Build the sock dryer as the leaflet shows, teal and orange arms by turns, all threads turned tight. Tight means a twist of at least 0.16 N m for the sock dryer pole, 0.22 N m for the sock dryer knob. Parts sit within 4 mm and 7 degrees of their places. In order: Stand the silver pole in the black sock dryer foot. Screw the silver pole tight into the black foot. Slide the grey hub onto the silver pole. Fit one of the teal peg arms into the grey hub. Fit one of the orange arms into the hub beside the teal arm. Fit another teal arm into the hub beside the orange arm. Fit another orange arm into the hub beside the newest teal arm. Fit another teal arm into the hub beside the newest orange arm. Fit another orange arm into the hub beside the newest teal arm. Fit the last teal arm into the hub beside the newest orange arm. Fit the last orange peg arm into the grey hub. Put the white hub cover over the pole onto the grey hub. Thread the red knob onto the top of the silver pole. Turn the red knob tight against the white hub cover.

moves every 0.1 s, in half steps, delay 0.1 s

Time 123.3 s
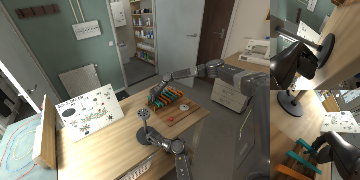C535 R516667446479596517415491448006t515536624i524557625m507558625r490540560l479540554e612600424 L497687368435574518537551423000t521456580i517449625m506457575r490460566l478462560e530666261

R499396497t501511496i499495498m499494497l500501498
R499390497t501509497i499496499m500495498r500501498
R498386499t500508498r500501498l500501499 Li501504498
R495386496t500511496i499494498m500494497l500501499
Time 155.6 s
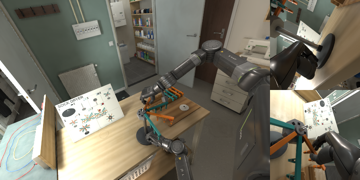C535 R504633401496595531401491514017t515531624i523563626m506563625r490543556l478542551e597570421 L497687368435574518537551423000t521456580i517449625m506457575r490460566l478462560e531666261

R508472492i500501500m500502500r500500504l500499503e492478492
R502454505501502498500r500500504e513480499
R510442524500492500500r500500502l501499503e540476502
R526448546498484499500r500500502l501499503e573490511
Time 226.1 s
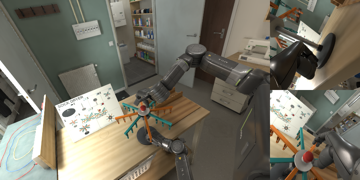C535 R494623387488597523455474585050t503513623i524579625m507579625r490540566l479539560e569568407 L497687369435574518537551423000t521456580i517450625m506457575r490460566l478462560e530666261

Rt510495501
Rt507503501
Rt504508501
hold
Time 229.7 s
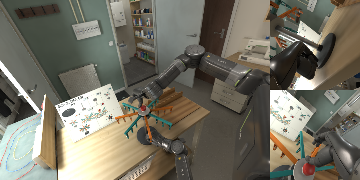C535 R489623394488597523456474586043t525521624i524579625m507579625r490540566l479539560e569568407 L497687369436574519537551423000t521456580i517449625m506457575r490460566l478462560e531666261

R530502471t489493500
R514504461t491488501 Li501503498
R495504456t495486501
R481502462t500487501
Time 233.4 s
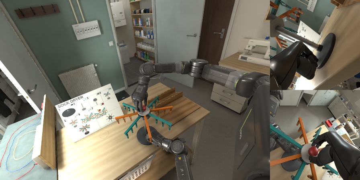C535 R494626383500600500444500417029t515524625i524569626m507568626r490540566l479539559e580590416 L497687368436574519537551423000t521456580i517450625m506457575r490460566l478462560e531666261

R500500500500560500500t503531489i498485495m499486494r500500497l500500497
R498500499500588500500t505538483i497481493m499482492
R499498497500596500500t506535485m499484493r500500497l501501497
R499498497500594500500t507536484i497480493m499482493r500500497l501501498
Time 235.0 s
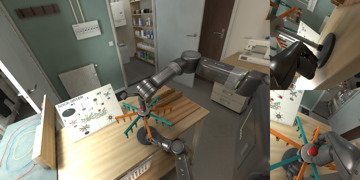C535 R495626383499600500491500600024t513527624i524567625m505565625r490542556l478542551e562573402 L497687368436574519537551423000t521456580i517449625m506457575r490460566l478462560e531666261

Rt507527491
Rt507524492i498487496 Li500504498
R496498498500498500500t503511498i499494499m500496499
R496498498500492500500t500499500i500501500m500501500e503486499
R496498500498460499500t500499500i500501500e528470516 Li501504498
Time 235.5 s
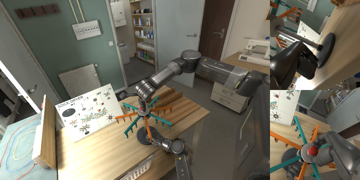C535 R495626383499600500493499600024t513527624i524567625m505565625r490543556l478542551e561572402 L497687368436574519537551423000t521456580i517449625m506457575r490460566l478462560e531666261

R498498499499418497500t500499500i500502500m500502500
R498500499499390497500t500499500i500502500m500502500
R500500500500382500500t500497500i500504500m500503500
R502500501500384500500t500494500i500505500m501506500r500500503l500499504
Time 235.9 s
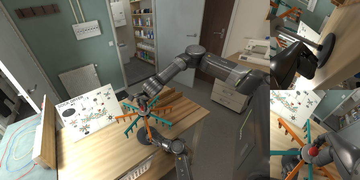C535 R494626382500600500448500585030t514524625i524569626m505568625r490543556l478542551e570569408 L497687368436574519537551423000t521456580i517449625m506457575r490460566l478462560e531666261

R502498501500386500500t501495500r500499504l500499503 Li501505498
R500500500500390500500t501497500r500498507l501498506
R498500499499400502500t501500500r500499504l500499503e549522523
R498500499497406501500r500501504
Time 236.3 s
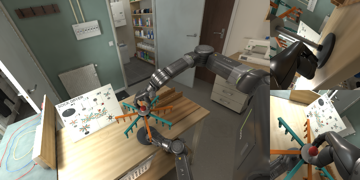C535 R495626383500600501403500524040t514518625i524574626m506574625r490541560l478540554e586574418 L497687368436574518537551423000t521456580i517449625m506457575r490460566l478462560e530666261

R497498501498408499500r500500502l500500502
R496498500500410500500r500500502
R496498500500410500500e474568495 Le503500499
R496500498500404500500r500499501l500500502e451582483
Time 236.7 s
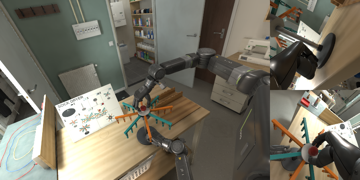C535 R495626383500600500408500461040t515519625i524574626m506574625r490541564l478540558e589580420 L497687368435574518537551423000t521456580i517449625m506457575r490460566l478462560e530666261

R499502497500404500500r500499501
R499500497499436502500
Rr500500501
hold
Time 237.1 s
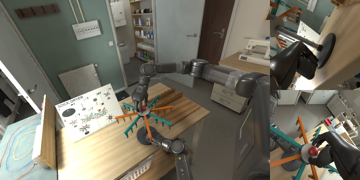C535 R494626383500600500445499416040t515519625i524574626m506574625r490540565l478539559e580591416 L497687369436574519537551423000t521456580i517450625m506457575r490460566l478462560e531666261

Li501504498
Rt500501500i500499500 Li501504498
R498498499500502500500t500506500i500494500m500495500
R498500499500506500500 Li501503498
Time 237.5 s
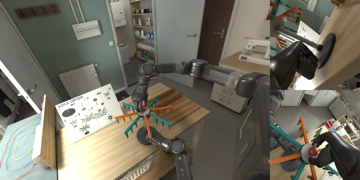C535 R495626383499600500446499416039t515519625i524573626m506574625r490540566l478540560e579591416 L497687368435574519537551423000t521456580i517450625m506457575r490460566l478462560e531666261

R498500499500508500500t500505500i500494500m500495500
R501500498501510498500t500505500i500495500m500495500
R498498499501534498500t501500500i500499500m500495500
R498498499500568500500t502518495i499490497m500493497r500500498l501500499
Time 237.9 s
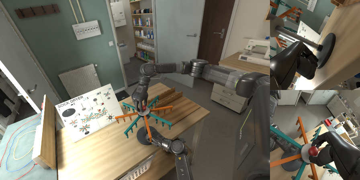C535 R495626383500600500441500420028t514525625i524568626m506568626r490540566l478540560e580591416 L497687368436574519537551423000t521456580i517450625m506457575r490460566l478462560e531666261

R500500500500590500500t504533487i497483494m499486494r500500497l501500497
R502498496500596500500t506539483i497480493m499485493
R500498496500594500500t506532487i497483494m500488495r500500497
R497498497499596502500t506527491i498483495m500489496r500500497l501500498
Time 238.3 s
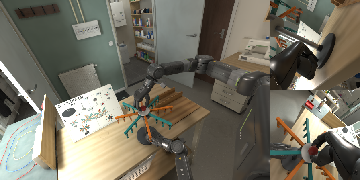C535 R495626383500600500406500467023t512528624i524567625m505565624r490540563l479540557e588588420 L497687368435574518537551423000t521456580i517449625m506457575r490460566l478462560e531666261

R497498497500598500500t507528490m500488496l501501498
R497498497500602500500i498484495r500500497l500501498
R497498497500610500500t507525492i497485496m500490496l500500498
R496498498500614500500t507521493i498487496m500492496r500500497l500500498
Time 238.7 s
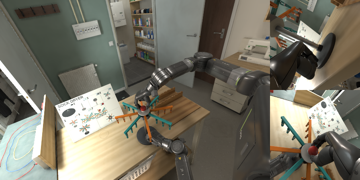C535 R495626383500600500406500534023t512528624i524566625m506565625r490540560l479540555e585583419 L497687368435574518537551423000t521456580i517449625m506457575r490460566l478462560e531666261

R494498498501620498500t507518495i498489497m500493498l500500498
R494498498501618498500t506516495i498490497m500495498r500501498l500501498e406486441 Li500503499
R495498496499618497500t506516496m500496499e411456432
R497498497501598498500r499501499l500501499e434442440
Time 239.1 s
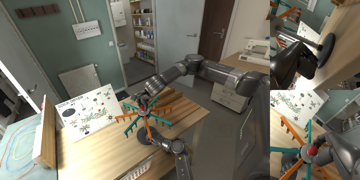C535 R495626383499600499459500591024t513527624i524566625m506565625r491541557l479541552e570581410 L497687368435574518537551423000t521456580i517449625m506457575r490460566l478462560e531666261

R496496498501558498500t507520495i498489497m500494498r499501499l500501499
Rt508523493i498487496m500492497
Rr500502499 Li501504498
hold
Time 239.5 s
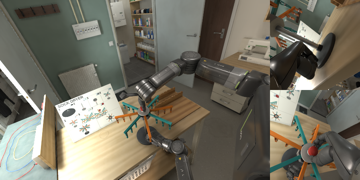C535 R495626383499600500493500600024t513527624i524566625m506565625r490542556l478542551e561574402 L497687368436574518537551423000t521456580i517448626m506457575r490460566l478462560e531666261

Rt506518495i499490497m500494497
R496498498501498498500t502507499i499496499m500498499r500499500e503486499
R496498498500488500500t500499500i500501500m500501500e506476500 Li501505498
R496498500500452500500t500499500m500501500e533470520
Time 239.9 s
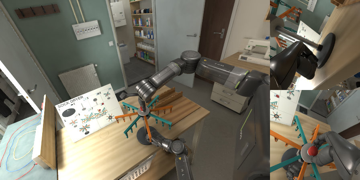C535 R495626383499600500492500600025t513526624i524567626m506565625r490542556l478542551e561573402 L497687368436574518537551423000t521456580i517449625m506457575r490460566l478462560e531666261

R496498500499412497500t500498500i500502500m500502500
R498498499499388497500i500502500m500502500
R501498498500382500500t500496500i500505500m500504500r500500501l500500501
R502500501500382500500t501494500i500506500m500507500r500499502l500498504
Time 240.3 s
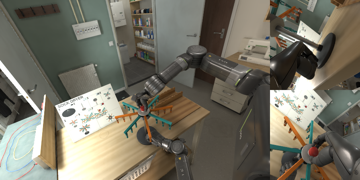C535 R494626382500600500437500577031t513523625i524569626m506568625r490542556l478542551e571570409 L497687368436574519537551423000t521456580i517449625m506457575r490460566l478462560e531666261

R502500501500386500500t502495499m500505500r500499506l500499503
R500500500500394500500t502498500r500499505l501498505
R498498499499402502500l500500503e545524521
R498498499498406499500r500500502l500500503
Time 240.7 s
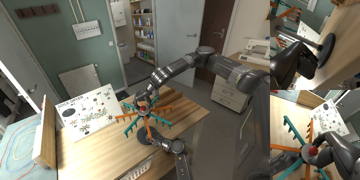C535 R495626383500600501401500512041t515518624i524574626m506574625r490541562l478540556e586575418 L497687368436574518537551423000t521456580i517449625m506457575r490460566l478462560e531666261

R496498498498410499500t500501500r500500502l500500502
R496500498498412499500r500500502
R496500498499408502500r500500502e471560492
R498500499500400500500r500500502l501500501e448578480
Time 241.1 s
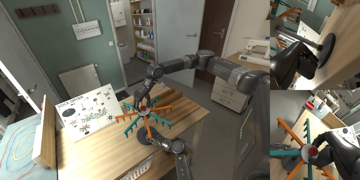C535 R495626383500600500412500452040t515519624i524574626m506574625r490540564l478540558e588581420 L497687368435574518537551423000t521456580i517449625m506457575r490460566l478462560e531665261

R498502499500410500500r500500502
R498500499499446502500
Rl500499501
R501498498502496501500
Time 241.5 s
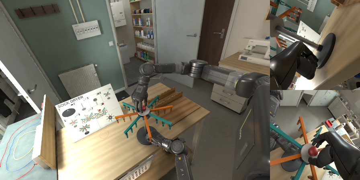C535 R494626383499600499446499416040t515519624i524575626m506574625r490540566l479540559e579592416 L497687368436574519537551423000t521456580i517450625m506457575r490460566l478462560e531666261

hold
hold
R498500499500504500500t500502500i500498500m500499500
R498500499500508500500t500507500i500494500m500493500
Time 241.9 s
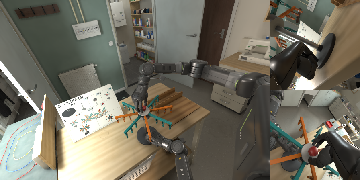C535 R495626383499600500447499415040t515519624i524574626m506574625r490540566l479539560e579592416 L497687368435574518537551423000t521456580i517450625m506457575r490460566l478462560e531666261

R500500500501510498500t500510500m500491500
R500498500501516498500t500505500i500494500m500495500
R498498499500544500500t500501500i500494500
R498498499500572500500t502513496i499493498m500494497r500500499l500500499 Li501503498
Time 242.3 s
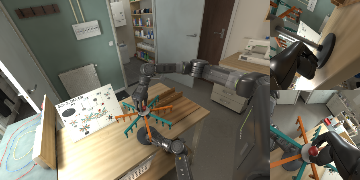C535 R495626383500600500438500421028t515525625i524568626m506568625r490540566l479539560e581591416 L497687368436574519537551423000t521456580i517450625m506457575r490460566l478462560e531666261

R501498498500588500500t503527491i498488496m499488495r500500497l501500497
R499498497500592500500t505527491i498488496
R499496497499594502500t506530489i498485495m499487495r500500497
R497496497499590502500r500500497l501501497
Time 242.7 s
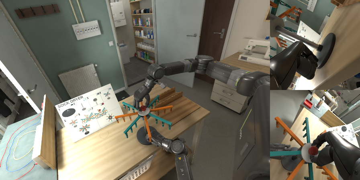C535 R495626383500600500405500470024t513528624i524567625m506566624r490540563l479539557e588588420 L497687368435574518537551423000t521456580i517449625m506457575r490460566l478462560e531666261

R496496498499560502500t507532487i497483494m500484494
Rt508534486i497482494m500483493r500500497
R496496498t510535485i497481494m500482493r500500497l500500498 L498516495
Rt510534486i497482494m499483493l500500498
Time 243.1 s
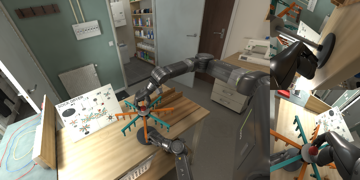C535 R495626383499600500400499504023t511528624i525566625m506566625r490540560l479540554e588585420 L497687368435574518537551423000t521456580i517449625m506457575r490460566l478462560e531666261

Rt510531488i497485495m499485494r500501497l500500498
R496496498500514500500t509525492i497488496m499489496l500501498
R496496498500536500500t510522493i497489497m500490497e485484494
R497498497500554500500t509520494i497490497m500491497r499501499
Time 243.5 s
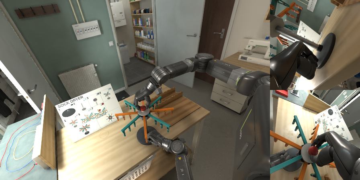C535 R495626383499600500400499509024t512527624i525566625m506566625r491541557l479540552e588585420 L497687368435574518537551423000t521456580i517449625m506457575r490460566l478462560e531666261

R497498497500560500500t509519494i498491497l500501499
R496498498500550500500t509518495m499492497r499501499
Rt510517495i498492497r500501499
R498496499500510500500t511522494i498490498m499491497
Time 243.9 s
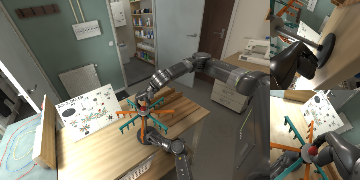C535 R495626383499600500409499543025t512526624i524566625m506566625r490542556l478542551e583583417 L497687368435574518537551423000t521456580i517449625m506457575r490460566l478462560e531666261

Rt511525492i498489497m500489496r500501500
Rt511529490i497486496m500487495
R496498498t511528490
R496498498500506500500t512526491i497487496m499489495
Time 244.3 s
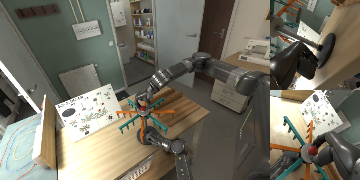C535 R495626383499600500410499544024t512527624i524566625m506566625r490543556l478542551e582582417 L497687368435574518537551423000t521456580i517449625m506457575r490460566l478462560e531666261

R496498498500524500500t512525492i498488496m499489496
R496498498500546500500t512524492m499490496
R497498497498560499500t512523493i498489497m500491497
R496498498501560498500t512522493i498490497e453488473
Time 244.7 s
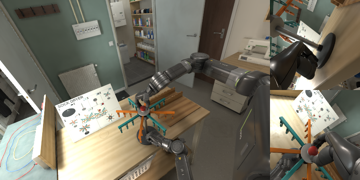C535 R495626383499600500420499560024t512526624i524566625m506566625r490543556l478542551e579582416 L497687368435574518537551423000t521456580i517449625m506457575r490460566l478462560e531666261

R496498498501540498500
Rt513521494m500491497
R498498499500506500500
Rt507521493i498491497 Li500503499
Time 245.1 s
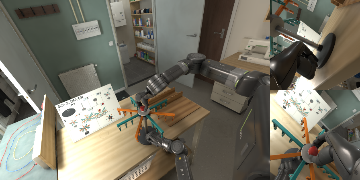C535 R494626383500600500435500576024t519527624i524565625m506566625r490543556l478542551e573581412 L497687368436574519537551423000t521456580i517449625m506457575r490460566l478462560e531666261

Rt503521493m499490496
R498498499500524500500
R498498499500566500500t503525492i498488497m499488495e453482467
R500498500500576500500t504527490i498488496m500486494e444468457
